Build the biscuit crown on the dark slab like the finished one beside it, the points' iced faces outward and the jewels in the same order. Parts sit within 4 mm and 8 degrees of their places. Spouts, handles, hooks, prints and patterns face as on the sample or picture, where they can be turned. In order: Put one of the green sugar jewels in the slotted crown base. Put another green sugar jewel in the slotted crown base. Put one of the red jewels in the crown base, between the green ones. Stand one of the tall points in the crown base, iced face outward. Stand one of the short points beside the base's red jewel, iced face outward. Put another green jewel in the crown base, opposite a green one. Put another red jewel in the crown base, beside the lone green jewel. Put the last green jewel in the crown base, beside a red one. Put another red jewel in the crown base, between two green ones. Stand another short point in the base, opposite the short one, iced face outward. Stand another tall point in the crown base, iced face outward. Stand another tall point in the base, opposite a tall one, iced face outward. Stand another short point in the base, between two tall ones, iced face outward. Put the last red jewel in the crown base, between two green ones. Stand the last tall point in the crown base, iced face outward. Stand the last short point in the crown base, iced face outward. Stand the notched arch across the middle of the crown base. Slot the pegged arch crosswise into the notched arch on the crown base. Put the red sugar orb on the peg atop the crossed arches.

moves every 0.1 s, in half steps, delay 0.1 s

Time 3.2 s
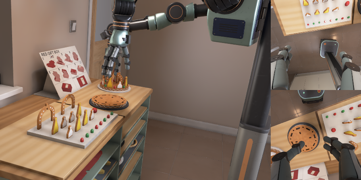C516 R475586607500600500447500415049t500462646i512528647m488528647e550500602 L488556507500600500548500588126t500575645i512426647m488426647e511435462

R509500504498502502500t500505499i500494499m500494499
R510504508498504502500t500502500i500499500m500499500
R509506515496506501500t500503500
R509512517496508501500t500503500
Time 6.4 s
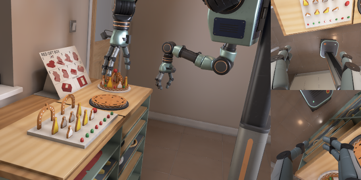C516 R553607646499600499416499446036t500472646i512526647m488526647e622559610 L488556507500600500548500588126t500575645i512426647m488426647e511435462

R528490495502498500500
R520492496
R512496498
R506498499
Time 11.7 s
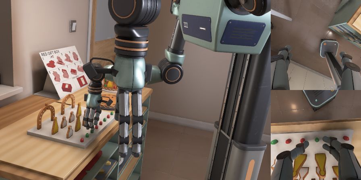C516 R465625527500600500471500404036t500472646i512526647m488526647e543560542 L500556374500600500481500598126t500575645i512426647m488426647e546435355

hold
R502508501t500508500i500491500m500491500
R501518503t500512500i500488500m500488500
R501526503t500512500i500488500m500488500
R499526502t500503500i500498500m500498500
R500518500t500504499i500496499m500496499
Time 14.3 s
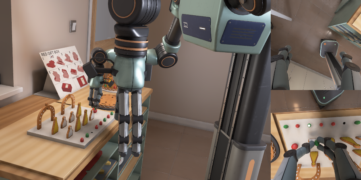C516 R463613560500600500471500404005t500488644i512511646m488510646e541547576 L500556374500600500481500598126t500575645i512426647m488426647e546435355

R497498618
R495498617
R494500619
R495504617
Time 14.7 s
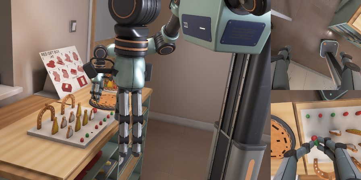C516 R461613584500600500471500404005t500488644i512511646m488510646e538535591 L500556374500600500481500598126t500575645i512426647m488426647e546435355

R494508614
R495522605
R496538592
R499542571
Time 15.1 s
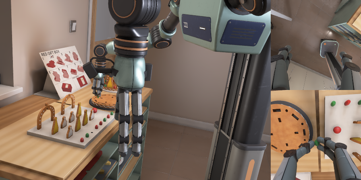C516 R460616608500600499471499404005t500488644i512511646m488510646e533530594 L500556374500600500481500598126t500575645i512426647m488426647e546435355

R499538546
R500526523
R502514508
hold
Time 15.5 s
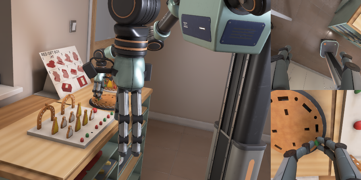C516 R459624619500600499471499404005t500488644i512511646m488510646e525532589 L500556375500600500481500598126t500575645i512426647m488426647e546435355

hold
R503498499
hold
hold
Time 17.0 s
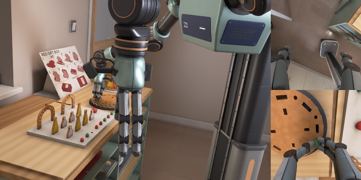C516 R459625619500600500471500404005t500488644i512511646m488510646e525533588 L500556374500600500481500598126t500575645i512426647m488426647e546435355

R501508498
R503510499
R503510499
R503510499t500505498i500495498m500497499
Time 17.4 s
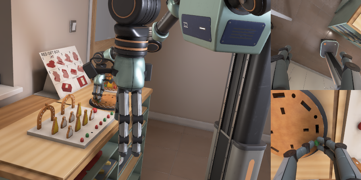C516 R459627619500600500471500404005t500488644i512511646m488510645e523534586 L500556374500600500481500598126t500575645i512426647m488426647e546435355

R503506499
hold
hold
Rt500503499i500496499
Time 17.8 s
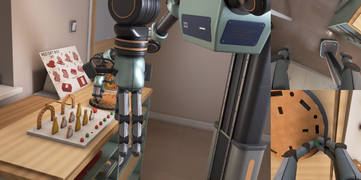C516 R459629619500600500471500404005t500488644i512511646m488510646e522534585 L500556374500600500481500598126t500575645i512426647m488426647e546435355

hold
Rt500502499i500498499m500499499
Rt500501500i500500499m500500501
R501500498t500499500i500501500m500502500
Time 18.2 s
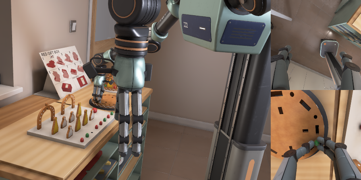C516 R459629619500600500471500404006t500488645i512511646m488510646e522534585 L500556374500600500481500598126t500575645i512426647m488426647e546435355

Rt500497500i500503500m500503500
Rt500496500i500504500m500504500
R503498499t500491500i500509500m500510500
R503492499t500484500i500512500m500513500
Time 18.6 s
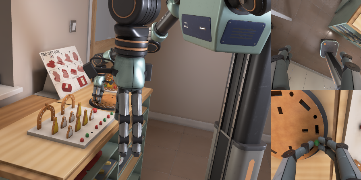C516 R459629619500600500471500404011t500485645i512514646m488513646e522534585 L500556374500600500481500598126t500575645i512426647m488426647e546435355

R503484499t500484500
R502468492t500492501i500507501m500507501
R502448476t500499501
R504434454
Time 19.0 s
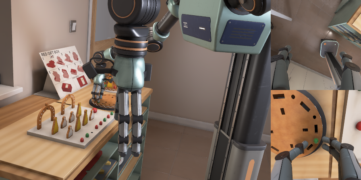C516 R459625618500600500471500404037t500470645i512525646m488525646e525534587 L500556374500600500481500598126t500575645i512426647m488426647e546435355

R505430431t500502500
R504440412
R504456396
R505474387
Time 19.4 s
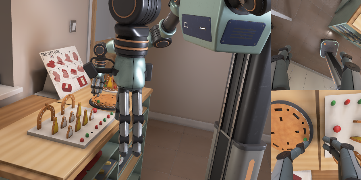C516 R459612603500600500471500404036t500472646i512526647m488526647e534529595 L500556375500600500481500598126t500575645i512426647m488426647e546435355

R504488385
R503494382
R504494385
R506494381
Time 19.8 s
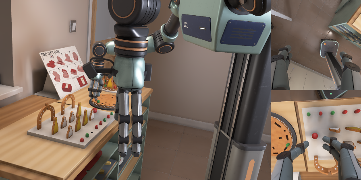C516 R460610579500600500471500404036t500473645i512526647m488526647e538535590 L500556374500600500481500598126t500575645i512426647m488426647e546435355

R505494383
R504494380
R502494384
R504496380
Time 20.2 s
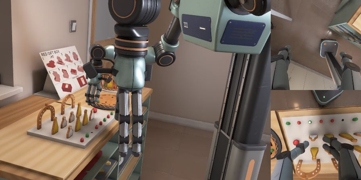C516 R461609555500600500471500404036t500473645i512526647m488526647e538547576 L500556374500600500481500598126t500575645i512426647m488426647e546435355

R505496383
R506506388
R506522393
R505542404
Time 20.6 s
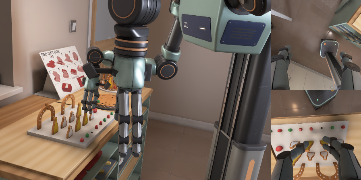C516 R461610531500600500471500404036t500473645i512526647m488526647e539558552 L500556374500600500481500598126t500575645i512426647m488426647e546435355

R503556423
R502560444
R502552469500500500500
R502534488
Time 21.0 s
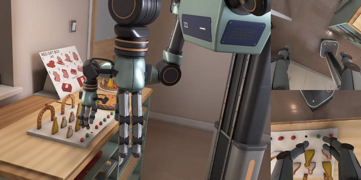C516 R461621516500600500471500404036t500473645i512526647m488526647e540560533 L500556374500600500481500598126t500575645i512426647m488426647e546435355

R503518499
hold
R502500501
hold
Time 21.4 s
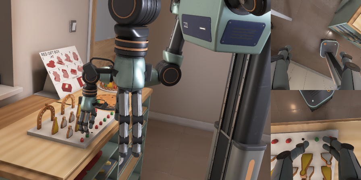C516 R461625515500600500471500404036t500473645i512526647m488526647e539560531 L500556374500600500481500598126t500575645i512426647m488426647e546435355

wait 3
R502500504
R501500505
hold
hold
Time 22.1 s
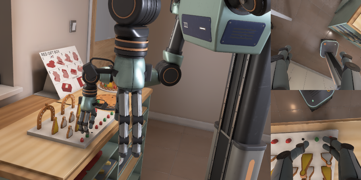C516 R461625515500600500471500404036t500473645i512526647m488526647e539560531 L500556374500600500481500598126t500575645i512426647m488426647e546435355

hold
R502508501t500508500i500491500m500491500
R503518502t500512500i500487500m500487500
R503526502t500512500i500487500m500487500
R502528501t500503499i500498499m500498499
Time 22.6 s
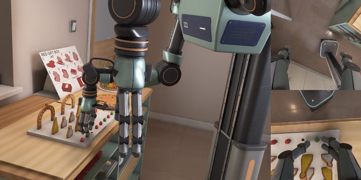C516 R462627515500600500471500404025t500478646i512520647m488520647e539560531 L500556374500600500481500598126t500575645i512426647m488426647e546435355

R502520501t500505498i500496498m500496498
R502508501t500503500i500496500m500496500
R501502503t500501500i500498500m500498500
Rt500503499i500497499m500497499
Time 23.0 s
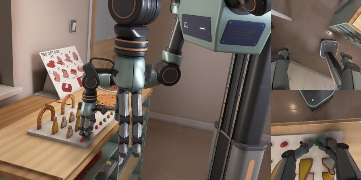C516 R462631515500600500471500404011t500485644i512514646m488514646e539560531 L500556374500600500481500598126t500575645i512426647m488426647e546435355

R502502504t500507498i500494498m500494498
Rt500507497
Rt500506498
R502498501i500495498
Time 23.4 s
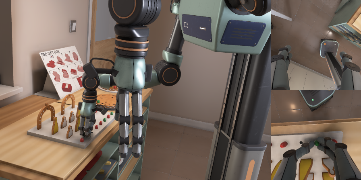C516 R462631515500600500471500404005t500488644i512511646m488511645e539560531 L500556374500600500481500598126t500575645i512426647m488426647e546435355

R502490501
R501478503m500495498
R501456505
R506440510
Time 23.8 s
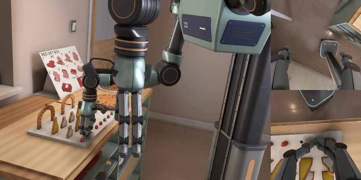C516 R461629515500600500471500404005t500488644i512511645m488510646e539560531 L500556374500600500481500598126t500575645i512426647m488426647e546435355

R509434528
R515440550
R521458579
R528478599
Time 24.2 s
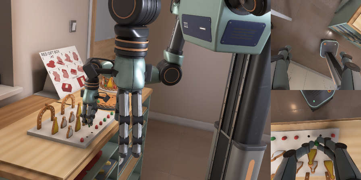C516 R463617521500600500471500404005t500488644i512510645m488510645e541560536 L500556374500600500481500598126t500575645i512426647m488426647e546435355

R530494612
R531500615
R531504615
R533504616
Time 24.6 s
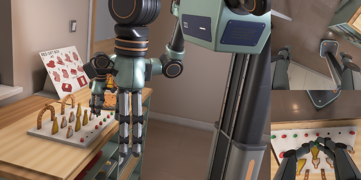C516 R469614542500600500471500404005t500488644i512510645m488510645e546555561 L500556374500600500481500598126t500575645i512426647m488426647e546435355

R533506616
R532506613
R532506613
R531504615
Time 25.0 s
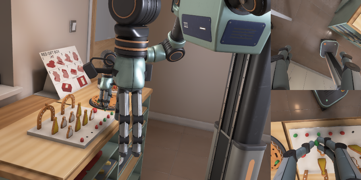C516 R475616566500600500471500404005t500488644i512510645m488510645e550540586 L500556374500600500481500598126t500575645i512426647m488426647e546435355

R533504616
R533504616
R534504614
R533506616
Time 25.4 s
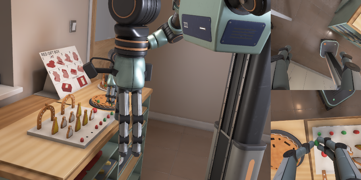C516 R481617589500600500471500404005t500488644i512510645m488510645e549520602 L500556374500600500481500598126t500575645i512426647m488426647e546435355

R531510610
R530514605
R526520587
R522522566
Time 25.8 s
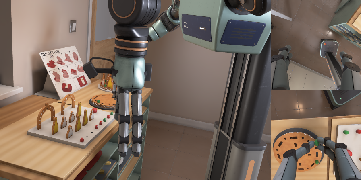C516 R487619612500600500471500404005t500488644i512510645m488510645e547508608 L500556374500600500481500598126t500575645i512426647m488426647e546435355

R515518538
R509512517
R504506505
hold
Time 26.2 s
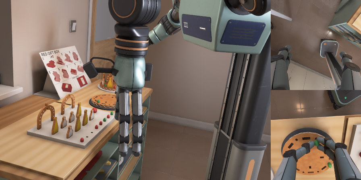C516 R490624622500600500471500404005t500488644i512510645m488510645e548513606 L500556375500600500481500598126t500575645i512426647m488426647e546435355

hold
hold
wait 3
R502496497
hold
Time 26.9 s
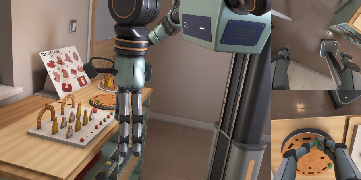C516 R490624622500600500471500404005t500488644i512510645m488510645e548514606 L500556374500600500481500598126t500575645i512426647m488426647e546435355

hold
hold
R502500501
R500506500
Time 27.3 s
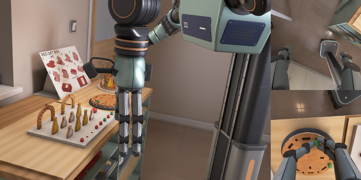C516 R490624622500600500471500404005t500488644i512510645m488510645e548513606 L500556374500600500481500598126t500575645i512426647m488426647e546435355

R500510500
R501510498
R503508499
R503508499
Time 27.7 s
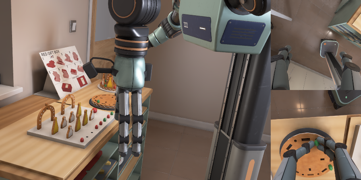C516 R490626622500600500471500404005t500488644i512510645m488510645e549516604 L500556374500600500481500598126t500575645i512426647m488426647e546435355

R501508498
R501510498
R500508500
hold
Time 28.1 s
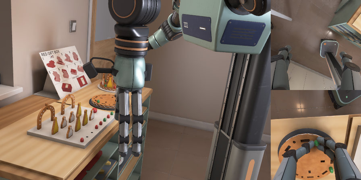C516 R490628622500600500471500404005t500488644i512510645m488510645e549519603 L500556374500600500481500598126t500575645i512426647m488426647e546435355

hold
hold
R503498499 E495500
E474499
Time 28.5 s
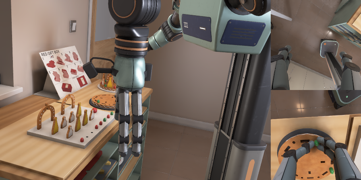C516 R490629622500600500471500404005t500488644i512510645m488510645e549520602 L500556374500600500481500598126t500575645i512426647m488426647e546435355

E442498
E408497
E385496
E380496
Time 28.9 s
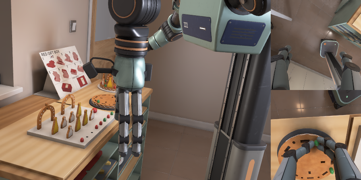C516 R490629622500600500471500404005t500488644i512510645m488510645e549520602 L500556374500600500481500598126t500575645i512426647m488426647e546435355

E397496
E430498
hold
hold
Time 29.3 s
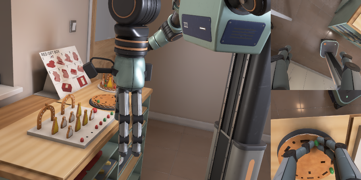C516 R490629622500600500471500404005t500488644i512510645m488510645e549520602 L500556374500600500481500598126t500575645i512426647m488426647e546435355

hold
hold
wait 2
Ri500496499m500497499
Rt500502500i500498500m500499500
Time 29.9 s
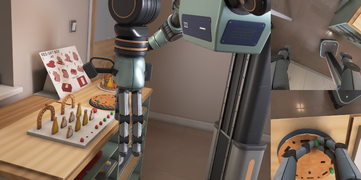C516 R490629622500600500471500404005t500488644i512510645m488510645e549520602 L500556374500600500481500598126t500575645i512426647m488426647e546435355

R502500500t500499500i500501500m500501500
Rt500498500i500502500m500502500
Rt500497500i500503500m500503500
Rt500496500i500504500m500504500
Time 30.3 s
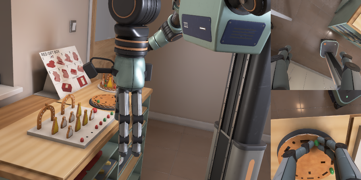C516 R490629622500600500471500404008t500487644i512512646m488511646e549521602 L500556374500600500481500598126t500575645i512426647m488426647e546435355

Rt500487500i500513500m500513500
Rt500484501i500513501m500513501
Rt500484501
Rt500492501i500506501m500506501
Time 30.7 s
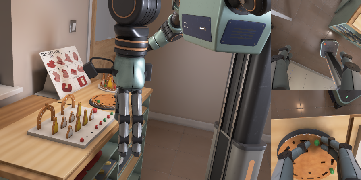C516 R490629622500600500471500404031t500474645i512522646m488522646e549521602 L500556374500600500481500598126t500575645i512426647m488426647e546435355

Rt500498501m500505501
Rt500500501
Rt500501500i500499500m500501500
Rt500505499i500496499m500497499
Rt500508498i500493499m500494499
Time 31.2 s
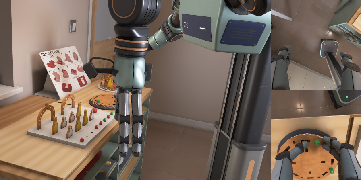C516 R490629622500600500471500404039t500470646i512526647m488526646e549520602 L500556374500600500481500598126t500575645i512426647m488426647e546435355

R501492496t500509498m500494499
R499482492t500500501i500503501m500503501
R494468477t500497501i500505501
R489456457
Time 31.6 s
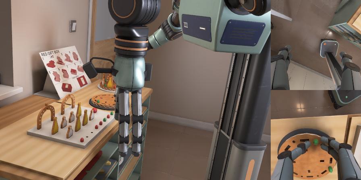C516 R490627621500600500471500404029t500476645i512522646m488522646e549519603 L500556375500600500481500598126t500575645i512426647m488426647e546435355

R485454429
R480458408
R473472393
R470484389
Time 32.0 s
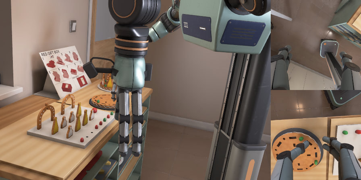C516 R486619606500600500471500404035t500473645i512525647m488526647e547510607 L500556374500600500481500598126t500575645i512426647m488426647e546435355

R470492385
R472494387
R472494385
R472494385
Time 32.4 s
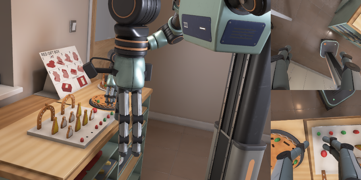C516 R479617583500600500471500404035t500473645i512526647m488526647e550523600 L500556374500600500481500598126t500575645i512426647m488426647e546435355

R472496385
R470496383
R470496383
R470496383
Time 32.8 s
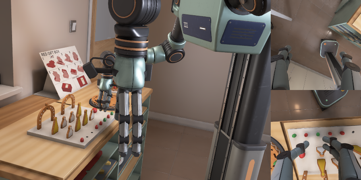C516 R473617559500600500471500404035t500473645i512526647m488526647e549544582 L500556374500600500481500598126t500575645i512426647m488426647e546435355

R472496387
R472496387
R472496389
R472498387
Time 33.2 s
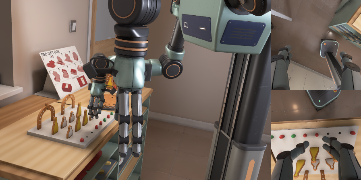C516 R467616535500600500471500404035t500473645i512526647m488526647e545557556 L500556374500600500481500598126t500575645i512426647m488426647e546435355

R472506389
R474518397
R476528411
R482536426
